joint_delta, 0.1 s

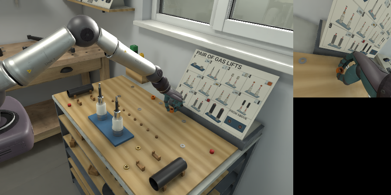R joints 9 63 -1 62 -31 23 46, 759 -139 58, 0 1 -100, 87 -50 -1, 17, tips 15 29 124, 23 61 125, 6 61 125, -10 42 57, -22 41 51. Torso joints 717. Base. Camera 101 -680 629, 57 64 -52, 77 -64 5

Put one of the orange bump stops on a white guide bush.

R477381472655496466525485t501508498i500496499m500495498r500500500l500501499 B500500500
